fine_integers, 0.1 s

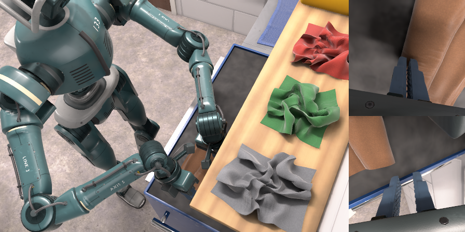R 547 -188 477, 47 -1 -88, 88 0 47, 19. L 554 -29 421, 14 0 -99, -99 0 -14, 4. Base. Camera 736 -403 1417, -34 39 -86, 86 49 -12
54708,-18820,47694,19467,19449,4724,1940,55443,-2851,42099,-21403,21498,-1514,386,0,0,0

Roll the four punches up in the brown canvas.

54710,-18821,47690,19475,19457,4707,1940,55443,-2849,41899,-21409,21495,-1518,693,-5,0,0
